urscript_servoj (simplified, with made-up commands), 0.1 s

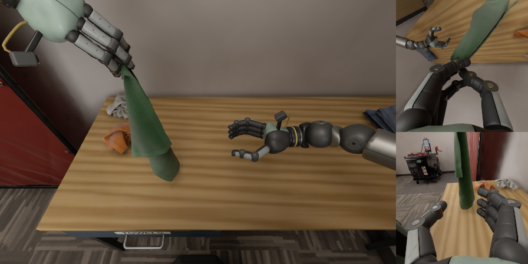R joints 63 73 -83 116 -14 43 148, 456 -112 1029, 1 99 -16, 100 -1 2, 59, tips 0 -39 145, 23 38 147, 0 38 147, -23 38 147. L joints 138 60 -95 117 -68 39 48, 466 153 1272, 24 -56 -79, 54 76 -36, 0, tips 0 3 143, 23 6 142, 0 -15 150, -23 8 141. Torso joints 719. Base. Head 0 49. Camera 132 0 1443, 66 0 -75, 0 -100 0
right: servoj([1.0919, 1.2754, -1.4426, 2.0164, -0.2529, 0.7472, 2.5857])
right: rq_move(135)
right: set_thumb([0.000, -0.039, 0.145])
right: set_index([0.023, 0.038, 0.147])
right: set_middle([0.000, 0.038, 0.147])
right: set_ring([-0.023, 0.038, 0.147])
left: servoj([2.4112, 1.0455, -1.6571, 2.0362, -1.1911, 0.6889, 0.8344])
left: rq_move(255)
left: set_thumb([0.000, 0.003, 0.143])
left: set_index([0.023, 0.006, 0.142])
left: set_middle([0.000, -0.015, 0.150])
left: set_ring([-0.023, 0.008, 0.141])
set_torso([0.719])
set_base([0.000, 0.000, 0.0000])
set_head([0.0012, 0.8498])

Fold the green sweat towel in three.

right: servoj([1.0870, 1.2743, -1.4408, 2.0158, -0.2438, 0.7527, 2.5900])
right: set_thumb([0.000, -0.040, 0.145])
left: servoj([2.4155, 1.0456, -1.6592, 2.0358, -1.1933, 0.6940, 0.7486])
left: set_thumb([0.000, -0.013, 0.133])
left: set_index([0.023, 0.007, 0.141])
left: set_middle([0.000, 0.008, 0.141])
left: set_ring([-0.023, 0.009, 0.141])
set_base([0.000, 0.000, 0.0001])
set_head([0.0012, 0.8516])
